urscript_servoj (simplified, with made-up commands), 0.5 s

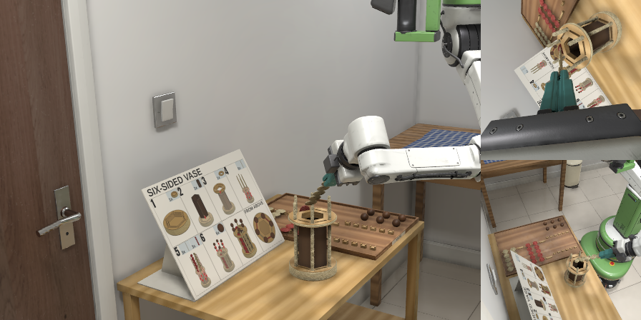R joints -124 59 84 86 -108 -86 -3, 562 381 282, 57 -50 -65, -44 48 -76, 3. Torso joints 547. Base. Camera 29 1780 774, 47 -84 -28, -88 -48 -3
servoj([-2.1652, 1.0363, 1.4655, 1.4969, -1.8841, -1.5024, -0.0586])
rq_move(248)
set_torso([0.547])
set_base([0.000, 0.000, 0.0000])

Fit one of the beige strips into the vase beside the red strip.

servoj([-2.0299, 1.2022, 1.4647, 1.5700, -1.8024, -1.5380, -0.0081])
rq_move(246)
set_torso([0.546])
